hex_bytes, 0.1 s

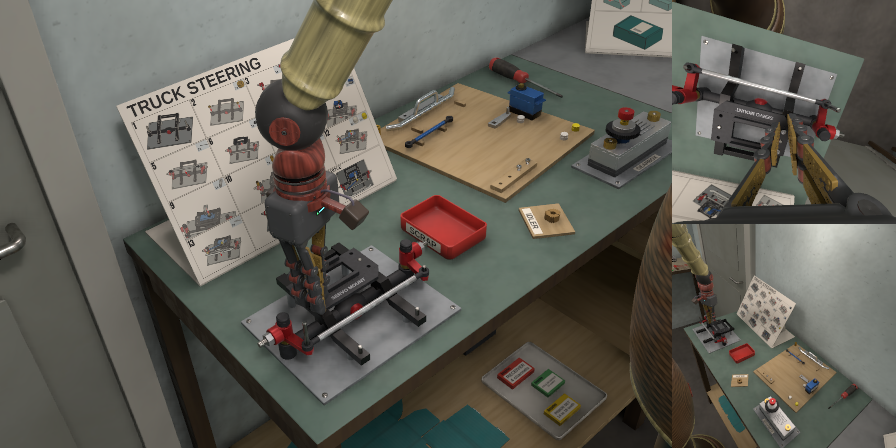R -77 664 713, 1 100 0, -56 0 -83, 13. Base. Camera 1621, -4 61 79, 100 7 0

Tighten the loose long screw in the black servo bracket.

7F68057FE7FF8119BBF16800800800
